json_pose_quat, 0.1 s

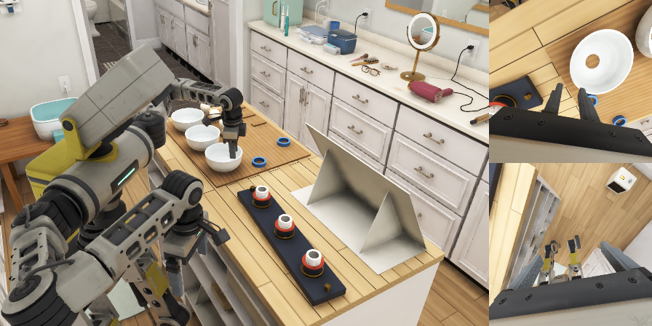R 360 -161 211, 0 0 -100, 0 -100 0, 110. L 226 450 116, -1 10 -99, -19 98 10, 30. Base. Camera 669 -701 881, -28 79 -55, 94 33 0
{"right": {"position": [0.360, -0.161, 0.211], "rotation": [0.000, -1.000, 0.000, 0.000], "gripper": 0.110}, "left": {"position": [0.226, 0.450, 0.116], "rotation": [0.001, 0.096, -0.994, -0.053], "gripper": 0.030}, "base": [0.000, 0.000, 0.000]}

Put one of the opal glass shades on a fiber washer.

{"left": {"position": [0.191, 0.480, 0.116], "rotation": [0.007, 0.178, -0.982, -0.057]}}
